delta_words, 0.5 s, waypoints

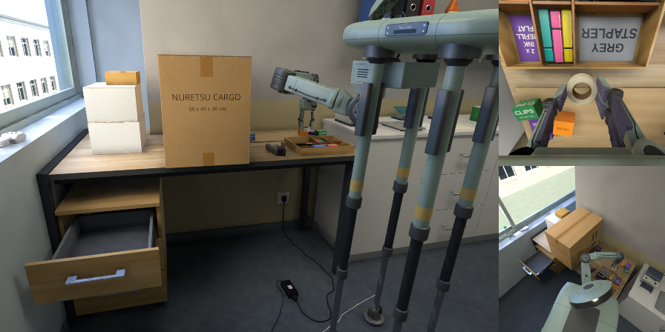R 322 350 1705, -1 100 1, -97 -1 -25, 48. Base. Camera 1194, 1 33 94, 100 -2 0

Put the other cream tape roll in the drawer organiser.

R right 64 up 4 near 107 tipnear 1 close 2
